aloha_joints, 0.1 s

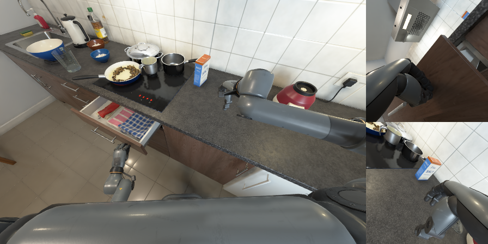R joints 32 78 -42 138 37 -72 72, 520 -200 1081, 8 0 -100, 100 0 8, 60, tips 17 8 124, 27 85 125, 6 85 125, -16 86 121. L joints -25 11 -7 80 7 38 3, 444 325 777, 82 0 -57, -57 0 -82, 0, tips 15 -38 123, 24 -49 123, 6 -50 125, -13 -51 121. Torso joints 746. Base. Head -2 55. Camera 121 -2 1490, 57 -2 -82, -3 -100 0
[-0.440, 0.184, -0.130, 1.392, 0.114, 0.662, 0.049, 0.00, 0.015, -0.038, 0.123, 0.024, -0.049, 0.123, 0.006, -0.050, 0.125, -0.013, -0.051, 0.121, 0.551, 1.366, -0.741, 2.411, 0.641, -1.248, 1.251, 0.63, 0.017, 0.008, 0.124, 0.027, 0.085, 0.125, 0.006, 0.085, 0.125, -0.016, 0.086, 0.121, 0.746, 0.000, 0.000, 0.000, -0.033, 0.961]

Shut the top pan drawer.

[-0.397, 0.159, -0.131, 1.376, 0.113, 0.635, 0.028, 0.00, 0.016, -0.041, 0.122, 0.024, -0.050, 0.124, 0.006, -0.050, 0.125, -0.013, -0.051, 0.121, 0.550, 1.366, -0.741, 2.409, 0.642, -1.246, 1.250, 0.62, 0.017, 0.008, 0.124, 0.027, 0.085, 0.125, 0.006, 0.085, 0.125, -0.017, 0.086, 0.121, 0.746, 0.000, 0.000, 0.000, -0.033, 0.961]
